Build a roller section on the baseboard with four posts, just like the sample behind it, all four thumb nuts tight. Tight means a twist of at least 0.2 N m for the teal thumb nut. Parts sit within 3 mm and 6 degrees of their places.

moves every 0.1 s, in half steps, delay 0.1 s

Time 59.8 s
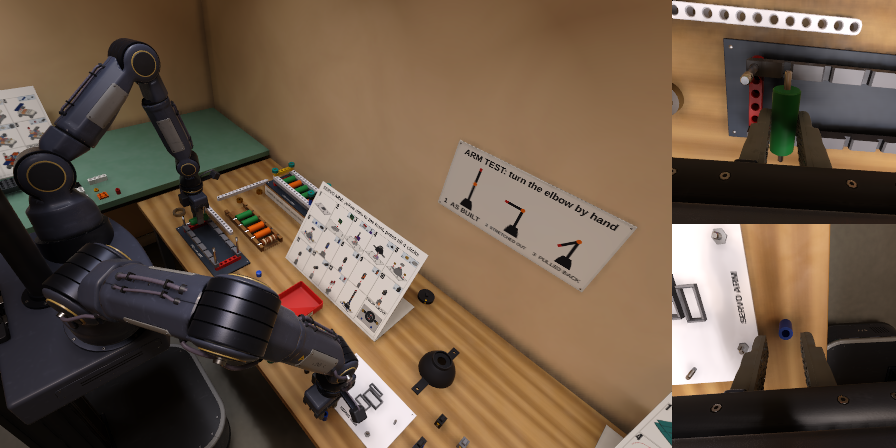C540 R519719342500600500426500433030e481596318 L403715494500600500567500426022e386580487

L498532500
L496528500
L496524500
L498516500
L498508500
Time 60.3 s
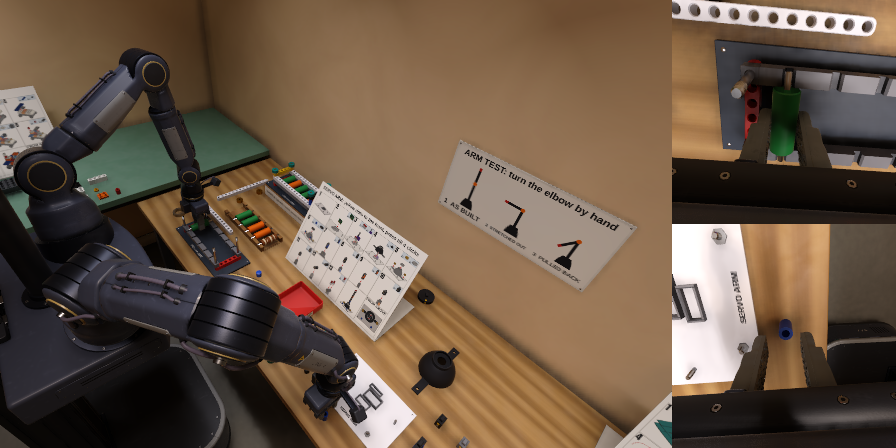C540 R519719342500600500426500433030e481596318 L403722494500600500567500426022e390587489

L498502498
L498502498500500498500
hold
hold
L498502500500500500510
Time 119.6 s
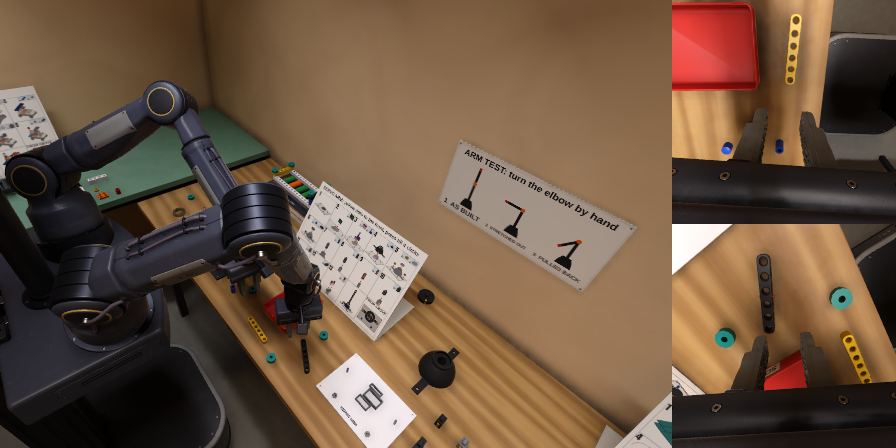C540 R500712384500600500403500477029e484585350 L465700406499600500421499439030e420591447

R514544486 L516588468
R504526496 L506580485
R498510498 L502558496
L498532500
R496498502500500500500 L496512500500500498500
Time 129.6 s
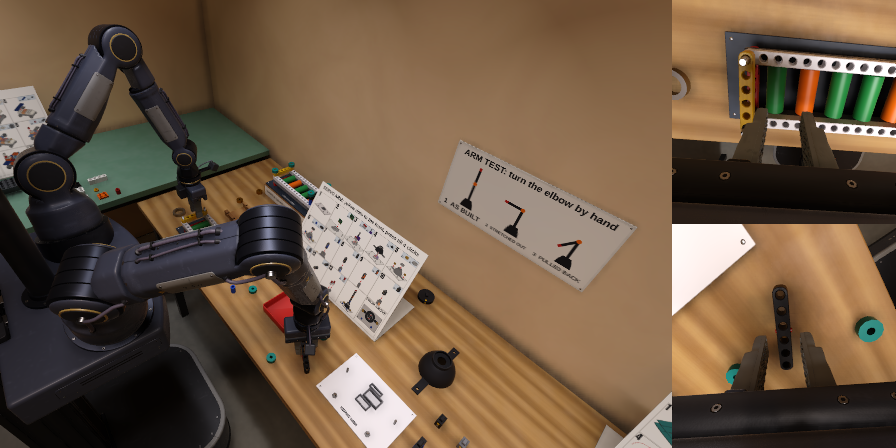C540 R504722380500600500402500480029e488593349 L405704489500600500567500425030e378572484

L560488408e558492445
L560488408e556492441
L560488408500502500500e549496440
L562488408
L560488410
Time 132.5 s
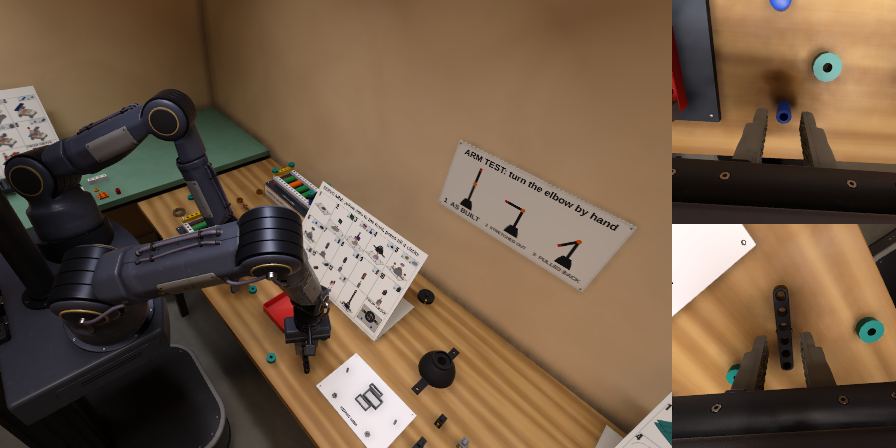C540 R504722380500600500402500480029e488593349 L445724432500600500565500424030e422591440

L498520500
hold
hold
hold
hold
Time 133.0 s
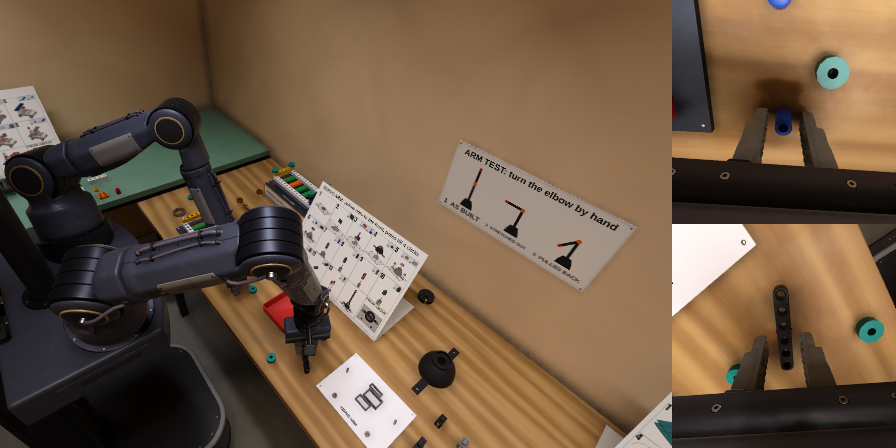C540 R504722380500600500402500480029e488593349 L445728432500600500565500424030e423595439

L498500500500500500470
hold
hold
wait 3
L496486500
L496464500
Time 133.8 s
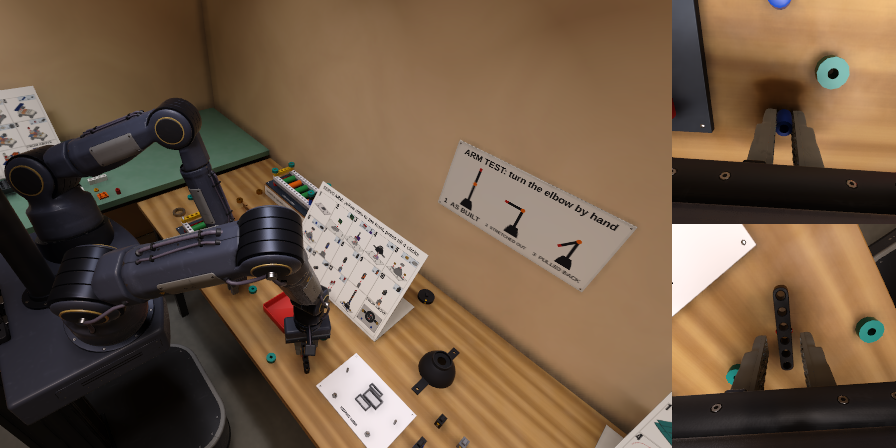C540 R504722380500600500402500480029e488593349 L445729432500600500565500424014e423595439

L499440508
L496422519
L494416535e452438554
L494420555e447446567
L493432575e448458569
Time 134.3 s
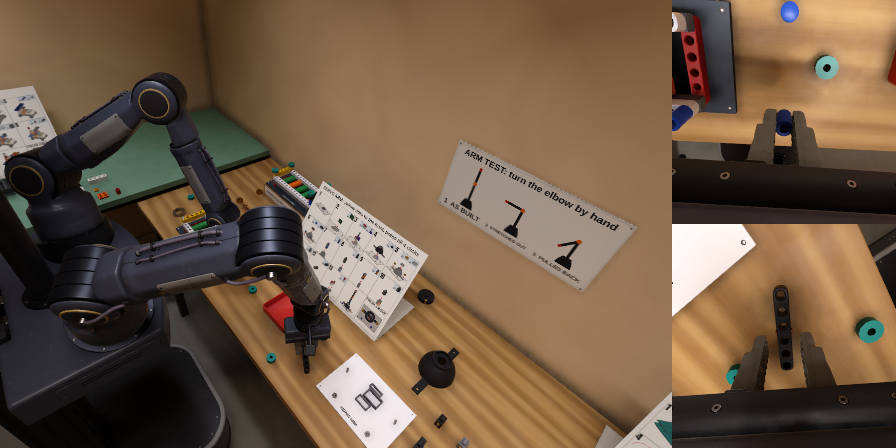C540 R504722380500600500402500480029e488593349 L445712436500600500565500424014e415581446

L492444586e448470569
L492454589e451478564
L492460584e456484555
L492466569e465488542
L494476551e473494529
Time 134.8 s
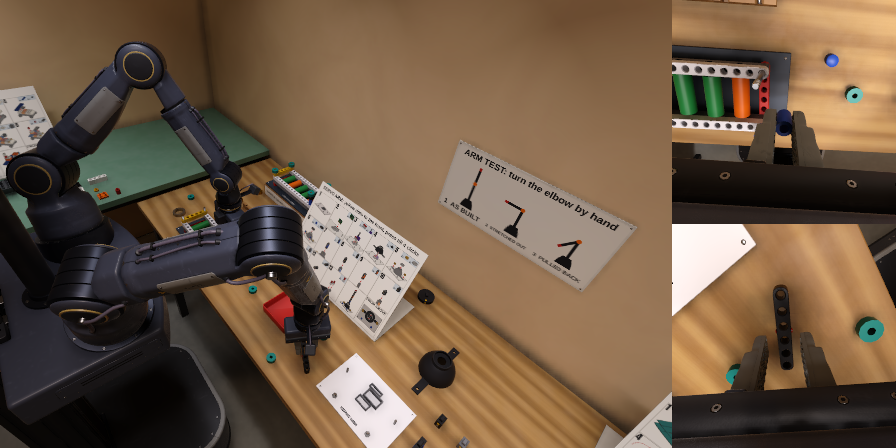C540 R504722380500600500402500480029e488593349 L443697458500600500565500424014e401573463

L497488527e486500516
L499494510e496500504
Le500500502
hold
hold
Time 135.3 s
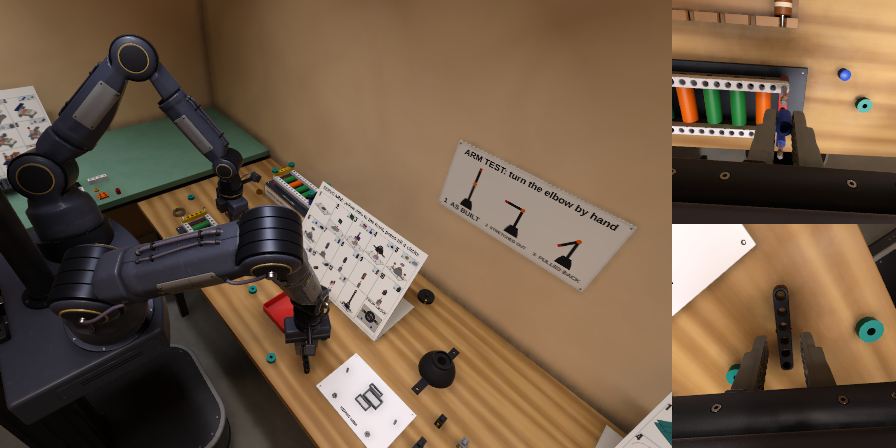C540 R504722380500600500402500480029e488593349 L443694465500600500565500424014e396571467

hold
L496516498
L496534498500502500500
L498534500
L498526502
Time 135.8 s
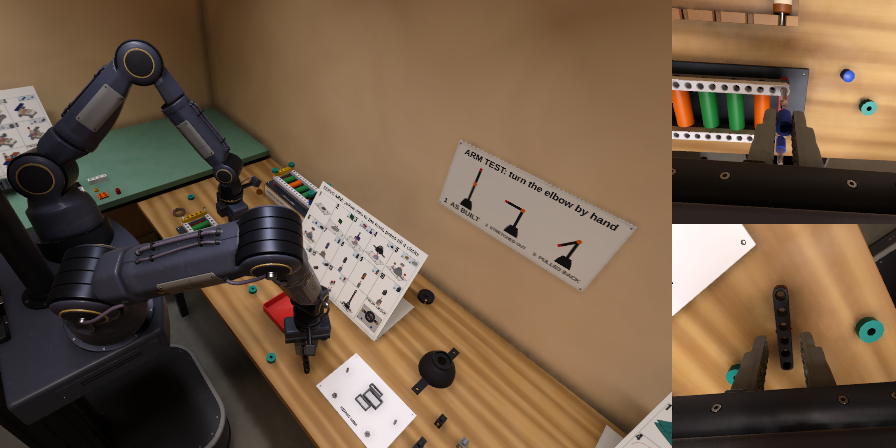C540 R504722380500600500402500480029e488593349 L442699465500600500564500423014e399574467

L498520500
L498518498
L498510500
L498502500
hold
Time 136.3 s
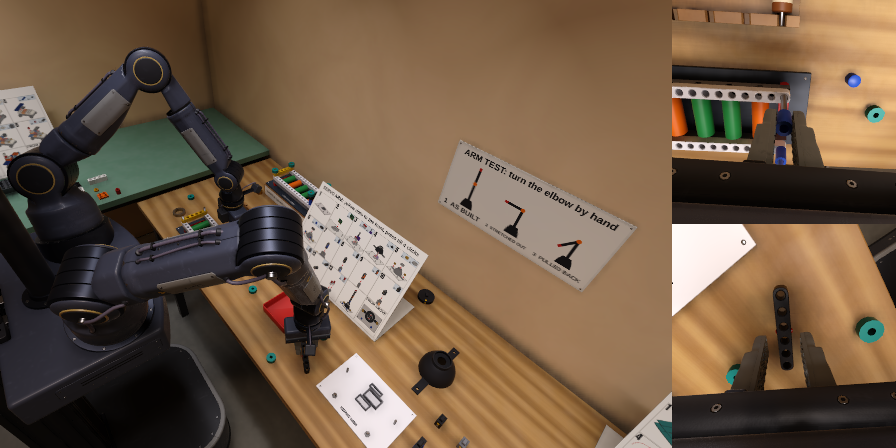C540 R504722380500600500402500480029e488593349 L443703465500600500564500423014e402577468

hold
R498516500 L498516500
R498532498 L498534500
R498536498 L498544500
R498526500 L498544500
R498512500 L496534500500500498500
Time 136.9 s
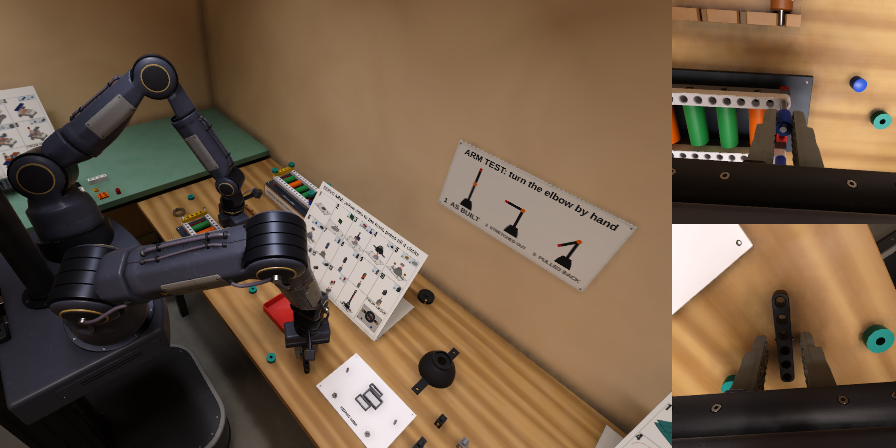C540 R504727380500600500402500480029e490597351 L443710465500600500564500423014e406582468

L496522500
R496498500 L498510500
hold
hold
hold
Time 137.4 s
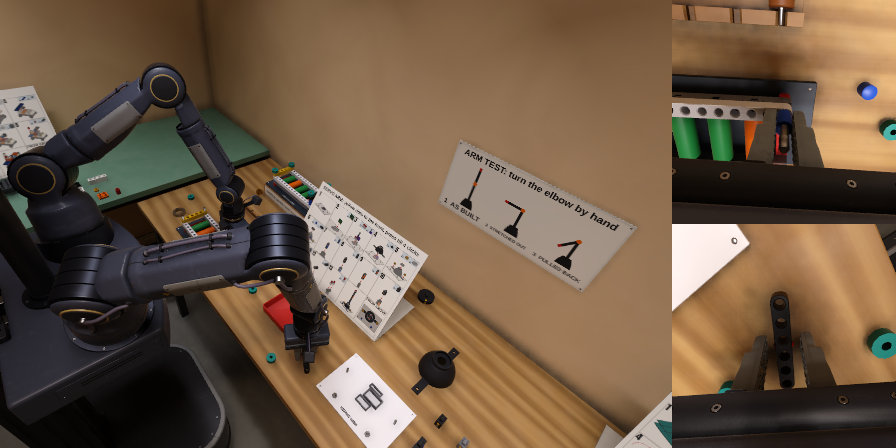C540 R504729380500600500402500480029e490598352 L443715465500600500564500423014e409586468

R498498500500500500470 L498498498500500500510
hold
hold
hold
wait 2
R498486500 L498488500
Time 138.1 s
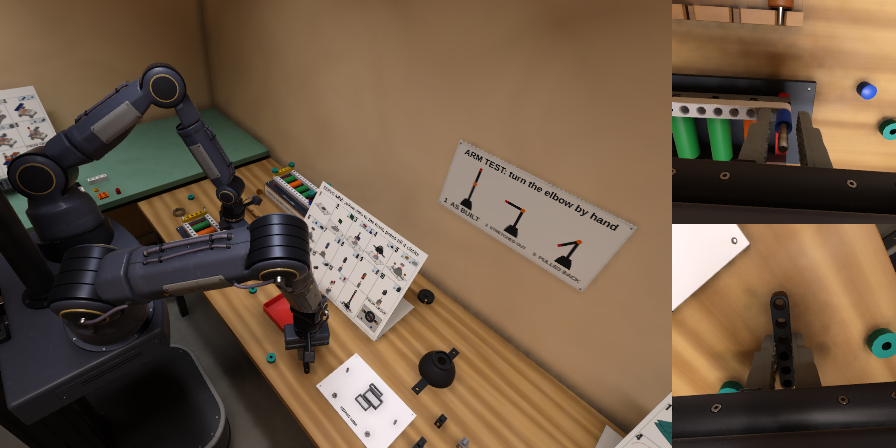C540 R504729380500600500402500480014e490598352 L443715465500600500564500423024e409586468

R498466500 L498466500
R493442505500504500500e482458482 L496440504500496500500
R482420518500508500500e472442487 L495418511500492500500
R468422534500512500500e469440508 L495422525500480500517
R454434554500518500500e469446532 L495438545500464500500
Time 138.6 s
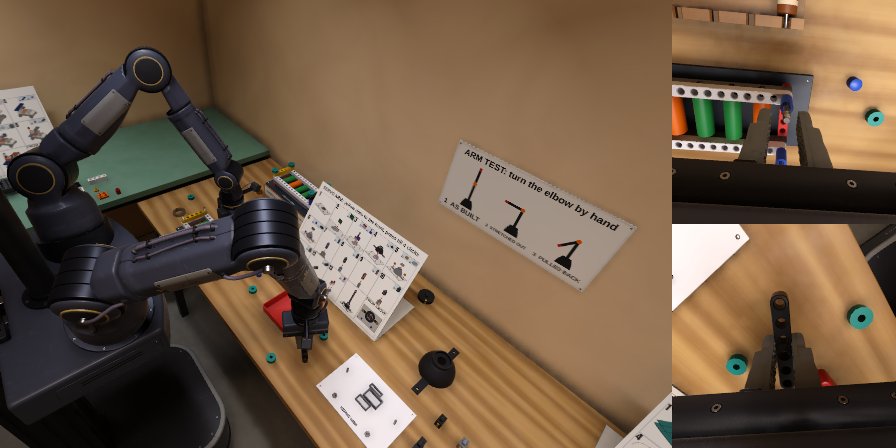C540 R502715383500600500401500484014e486589349 L442701467500600500568500426024e402577468

R441454567500524500500e474460551 L495464557498454500500
R434470574500528500500e477472565 L493488559498452500500
R432480576500530500500 L493506559500452500500
R434482576500528500500 L493516559502452500500
R434482574500528502500 L493520557500452500500
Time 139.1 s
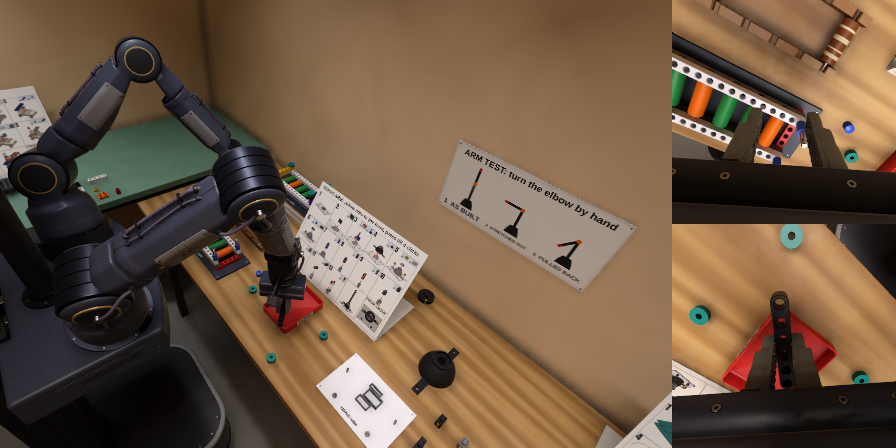C540 R486706402500600500400500509014e478578364 L441696482500600500593500462041e395574472

R432482574500528502500 L495522557500452500500
R432482574500528500500 L493522557500452500500
R432482576500528500500 L493522557500452500500
R434482576500528500500 L495522557502454500500
R432482576500530500500 L496522553502456500500
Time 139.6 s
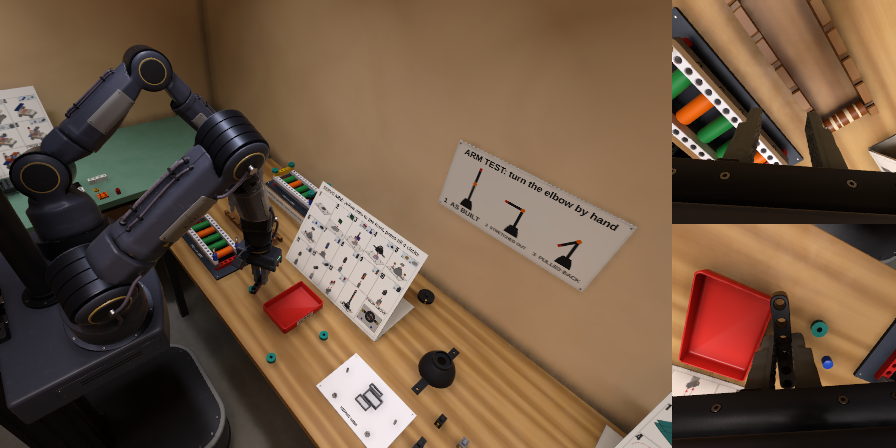C540 R468701422500600500406500535014e468574383 L440702498500600499600500507041e397580477

R432482576502530500500 L495518543500464498500
R432482576502528502500 L496512531500474498500
R434482574500528502500e463506547 L496506517502486500500
R432480576500528500500e459506547
R436482574500526500500 L500498500500500500500
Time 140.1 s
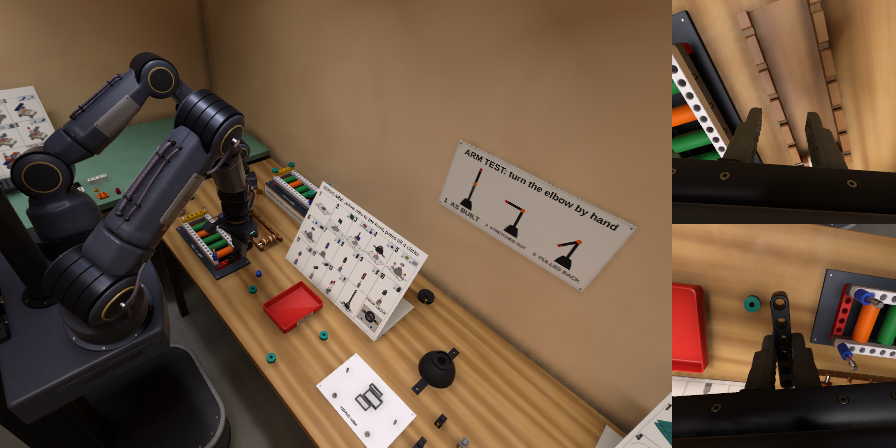C540 R449696444500600500420500560014e456573398 L439706507500600500595500532041e399585480

R439484567502526500500
R450486554502522500500
R466490538500514500500
R480494522500508502500 L500498496
hold
